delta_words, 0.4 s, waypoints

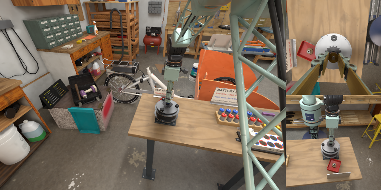R 174 538 683, 0 100 0, -31 0 -95, 32. Base. Camera 732, 0 60 80, 100 0 0

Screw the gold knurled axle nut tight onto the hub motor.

R right 0 cw 38 close 32 B500500500
